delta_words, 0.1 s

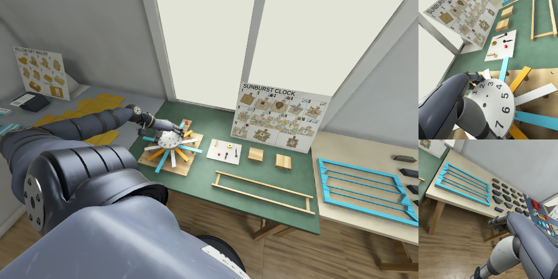R 563 461 -145, 0 100 0, 63 0 78, 96, tips 15 -12 123, 21 106 124, 4 106 125, -13 107 122, -28 104 102. L -200 624 489, 4 100 -8, -93 1 -36, 96, tips 15 19 119, 21 -114 119, 4 -115 119, -13 -111 119, -28 -109 99. Base. Head 39 52. Camera 703, 0 78 62, 100 0 0

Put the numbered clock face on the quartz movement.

R right 0t500500500i500500500m500500500r500500500l500500500 L right 1 down 3t499480505i498517505m501505501r501506502l500499500 B500500500
